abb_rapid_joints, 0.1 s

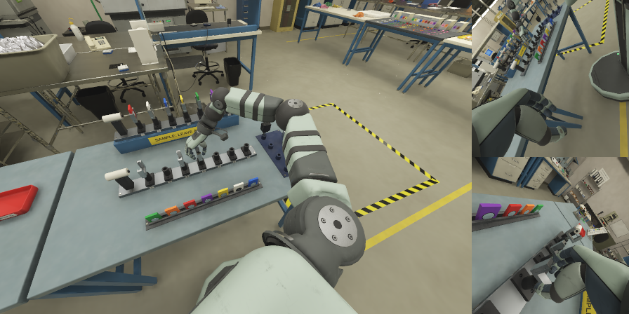R joints 99 48 81 80 59 -30 -126, 540 -214 94, 1 0 -100, 23 97 0, 29, tips 12 19 104, 17 60 105, 3 60 105, -11 61 102. L joints 157 27 -90 115 -65 -47 -100, 197 482 159, -8 9 -99, -61 79 12, 30, tips 13 -18 104, 17 -60 105, 3 -60 105, -11 -61 103. Torso joints 715. Base. Head -41 50. Camera 112 -50 603, 48 -42 -77, -66 -75 0
T_ROB_R: MoveAbsJ [98.7,48.3,81.0,79.9,58.6,-30.3,-126.1], vmax, fine, tool0;
T_ROB_R: g_MoveTo 29.0;
T_ROB_R: Set_thumb [12.2,18.6,104.4];
T_ROB_R: Set_index [17.1,60.4,105.3];
T_ROB_R: Set_middle [3.2,60.0,105.1];
T_ROB_R: Set_ring [-10.7,60.8,102.0];
T_ROB_L: MoveAbsJ [156.9,26.5,-89.6,115.3,-64.8,-47.0,-100.4], vmax, fine, tool0;
T_ROB_L: g_MoveTo 29.7;
T_ROB_L: Set_thumb [12.8,-18.0,104.4];
T_ROB_L: Set_index [17.5,-60.2,105.4];
T_ROB_L: Set_middle [2.9,-60.3,105.5];
T_ROB_L: Set_ring [-10.9,-61.1,102.5];
Set_torso [715.0];
Set_base [0.0,0.0,0.0];
Set_head [-41.0,50.4];

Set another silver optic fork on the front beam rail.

T_ROB_R: MoveAbsJ [101.2,48.2,83.3,79.5,62.7,-30.9,-125.3], vmax, fine, tool0;
T_ROB_R: g_MoveTo 34.2;
T_ROB_R: Set_thumb [12.2,15.8,104.1];
T_ROB_R: Set_index [17.1,63.4,105.3];
T_ROB_R: Set_middle [3.2,62.9,105.0];
T_ROB_R: Set_ring [-10.6,63.8,102.0];
T_ROB_L: MoveAbsJ [157.1,26.3,-89.7,115.2,-64.9,-47.3,-100.2], vmax, fine, tool0;
T_ROB_L: g_MoveTo 29.5;
T_ROB_L: Set_thumb [12.1,-17.8,104.5];
T_ROB_L: Set_index [17.4,-60.4,105.4];
T_ROB_L: Set_middle [2.9,-60.5,105.5];
T_ROB_L: Set_ring [-10.9,-60.7,102.5];
Set_torso [713.3];
Set_base [-0.1,0.0,0.0];
